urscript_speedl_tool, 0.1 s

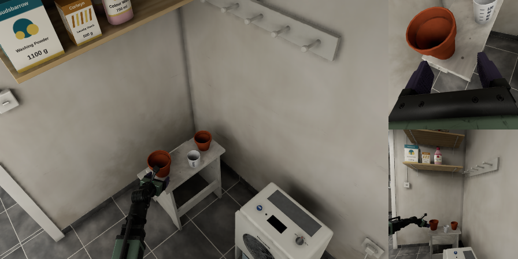R -283 1265 846, 25 50 83, 94 7 -33, 78. Base. Camera 1878, -7 74 67, 100 9 0

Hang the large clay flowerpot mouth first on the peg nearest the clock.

speedl(in_tool([0.158, 0.035, 0.117, 0.12, 0.57, -0.04]), a=5)
rq_move(129)
set_base([0.000, 0.000, 0.00])
